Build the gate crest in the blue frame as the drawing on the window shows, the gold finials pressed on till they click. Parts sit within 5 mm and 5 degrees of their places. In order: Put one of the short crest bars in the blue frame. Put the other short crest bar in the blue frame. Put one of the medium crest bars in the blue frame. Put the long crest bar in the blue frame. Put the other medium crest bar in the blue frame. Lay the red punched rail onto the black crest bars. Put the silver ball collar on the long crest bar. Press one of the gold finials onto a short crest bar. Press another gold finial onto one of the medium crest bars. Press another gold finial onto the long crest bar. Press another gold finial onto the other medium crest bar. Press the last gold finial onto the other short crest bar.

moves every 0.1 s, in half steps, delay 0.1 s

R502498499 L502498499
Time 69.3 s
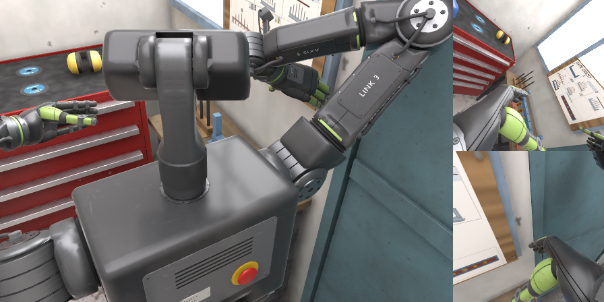C538 R544606444510576564599501483096t515488623i521606624m504606625r487607622l472604602e582552399 L431606416595513528531475408096t515512623i521394624m504394625r487393622l472396602e362630319

B500501498
B500503493
R499498498 L499498498 B501506487
B502509480
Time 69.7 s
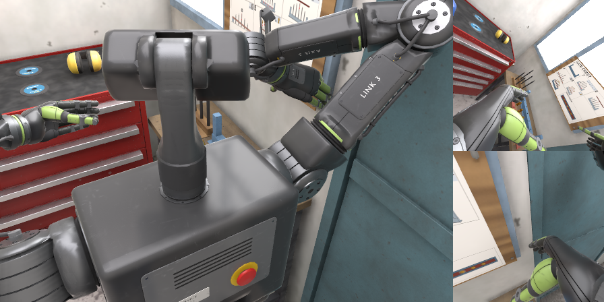C538 R545606443512576564598501481096t515488623i521606624m504606625r487607622l472604602e582552396 L432606416596513526529475408096t515512623i521394624m504394625r487393622l472396602e360630321

B502511473
B502514467
B503517460
B503519454
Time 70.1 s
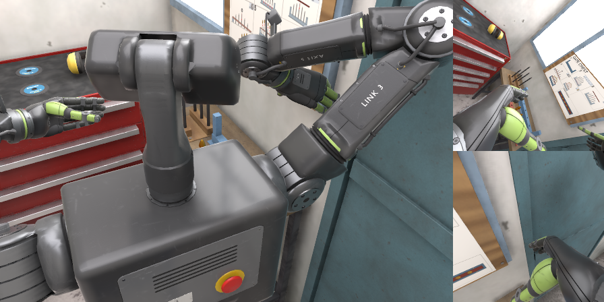C538 R550606435518576562596501471096t515488623i521606624m504606625r487607622l472604602e582552385 L434605420598513517520475405096t515512623i521394624m504394625r487393622l472396602e353630332

B504521449
B505524444
B505526440
B505528435
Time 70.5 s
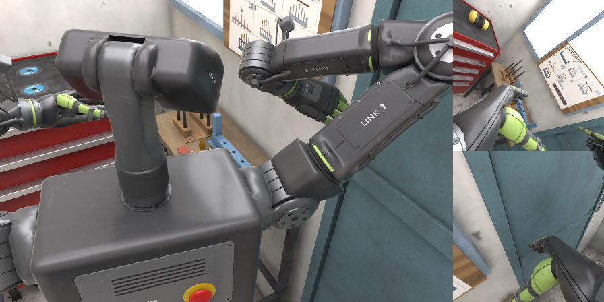C538 R555606418529576558588501453096t515488623i521606624m504606625r487607622l472604602e578552366 L439606426599513498501475403096t515512623i521394624m504394625r487393622l472396602e344630352

B506530430
B506531427
B507532424
B507533422
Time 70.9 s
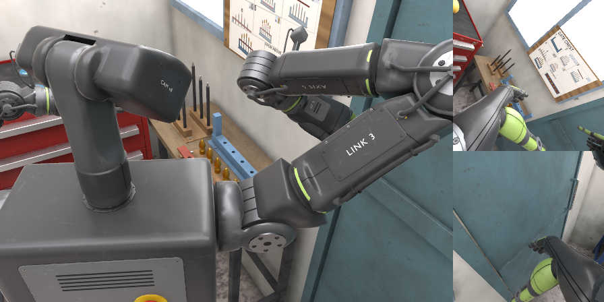C538 R558606400540576551578501437096t515488623i521606624m504606625r487607622l472604602e569552341 L445605430597513478482475405096t515512623i521394624m504394625r487393622l472396602e337630380

B507534420
B507535417
B508535417
B508535416
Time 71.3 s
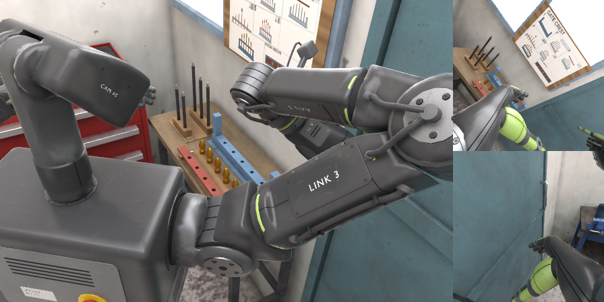C538 R556606377552576539559501419096t515488623i521606624m504606625r487607622l472604602e552552318 L455605434588513455459475413096t515512623i521394624m504394625r487393622l472396602e338630413

B508535417
B507535417
B507534419
B507533420
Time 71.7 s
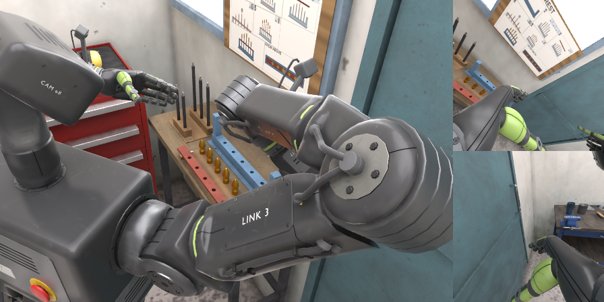C538 R548606355560576525537501407096t515488623i521606624m504606625r487607622l472604602e529552299 L465605436574513434438475426096t515512623i521394624m504394625r487393622l472396602e346630445

R500500500 B507533422
B507532425
B506530428
B506529432
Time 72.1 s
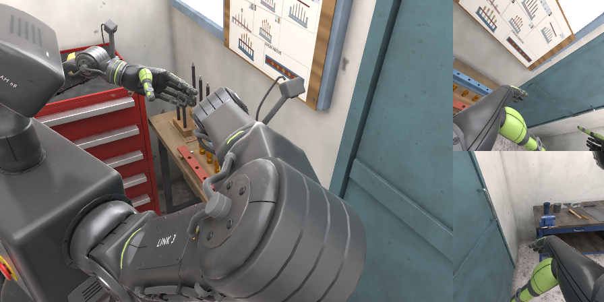C538 R535606336564576509512501401096t515488623i521606624m504606625r487607622l472604602e506552287 L475606436555513417421475444096t515512623i521394624m504394625r487393622l472396602e361630471

B505527436
B505525442
B504523446
B504520452
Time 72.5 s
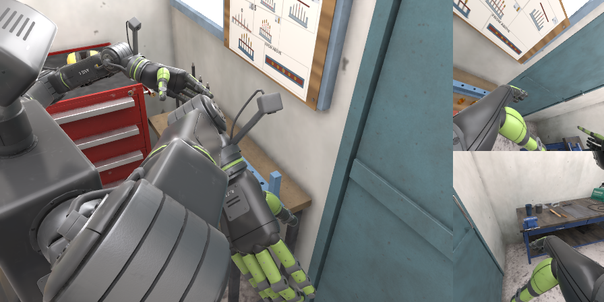C538 R525606326565576498497501400096t515488623i521606624m504606625r487607622l472604602e485552282 L481606434541513410413475457096t515512623i521394624m504394625r487393622l472396602e376630489

B503518457
B503516463
B502513469
B502510476
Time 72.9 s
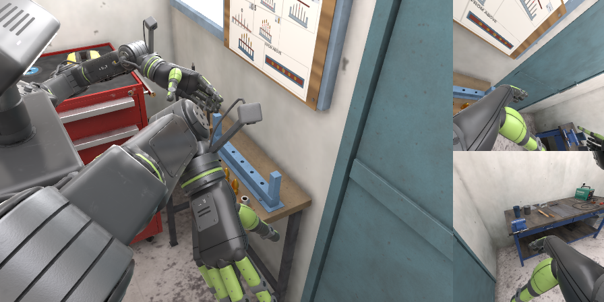C538 R516606319564576490484501401096t515488623i521606624m504606625r487607622l472604602e472552281 L486606432529513405409475468096t515512623i521394624m504394625r487393622l472396602e388630499

B501508483
B500505489
hold
hold
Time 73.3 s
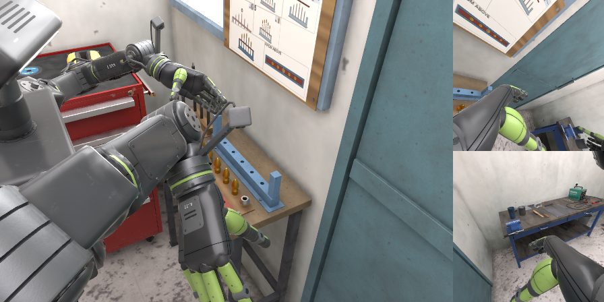C538 R513606318564576488481501402096t515488623i521606624m504606625r487607622l472604602e467552280 L487606431527513404408475471096t515512623i521394624m504394625r487393622l472396602e392630502

hold
hold
hold
hold
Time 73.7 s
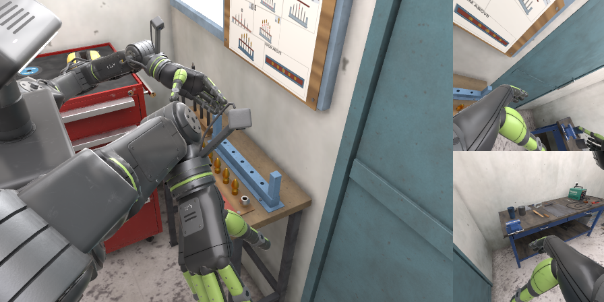C538 R514606318564576489481501402096t515488623i521606624m504606625r487607622l472604602e467552280 L487606431527513405408475471096t515512623i521394624m504394625r487393622l472396602e392630502

hold
Ri501500500r500492501l500499501
Ri502500500m501500500r500462496l502480507
Rm502500500r502438471l505448498
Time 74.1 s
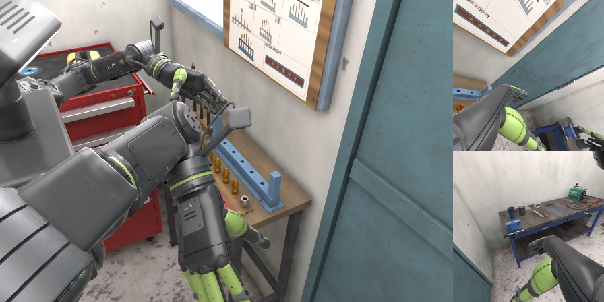C538 R514606318564576489481501402096t515488623i522605624m504606625r487592623l472599605e467552280 L487606431527513405408475471096t515512623i521394624m504394625r487393622l472396602e392630502

Ri502500500m502500500r502448450l507438471
Rr503476452l505460452
Rr501496474
Rl500501483
